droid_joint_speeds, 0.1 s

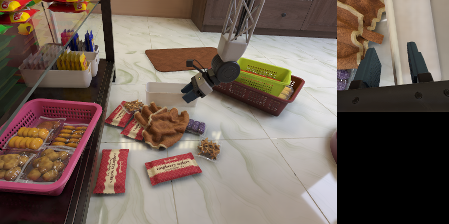R joints 34 79 33 65 -33 -42 2, 742 -412 67, 71 -4 -71, -6 -100 0, 42. Camera 942 322 532, -14 -79 -60, -99 12 8

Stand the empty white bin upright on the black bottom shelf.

[0.00, 0.00, 0.00, 0.00, 0.00, 0.00, 0.00, 0.98]
